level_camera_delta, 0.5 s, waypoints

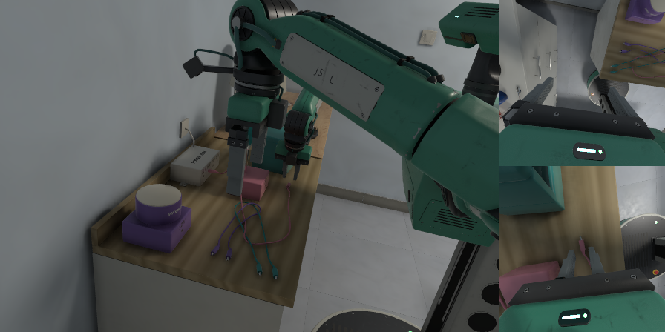R 202 535 1135, 7 96 26, 96 0 -27, 27. L 24 239 512, 0 100 0, 27 0 96, 110. Base. Camera 588, 5 41 91, 99 -12 0

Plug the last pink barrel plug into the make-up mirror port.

R504541510499499500500 L500500500 B500500500
